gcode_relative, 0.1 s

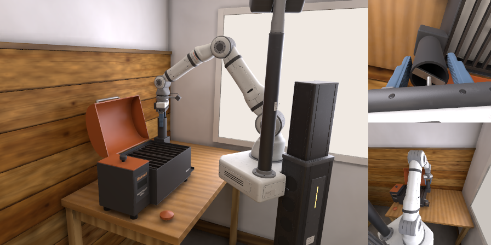R 528 318 278, 0 0 -100, -82 57 0, 58. Base. Camera -799 897 631, 86 -46 -23, -47 -88 2

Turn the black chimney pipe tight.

G91 G1 X0.0 Y0.0 Z0.0 A0.0 B0.0 C12.0 S57.8
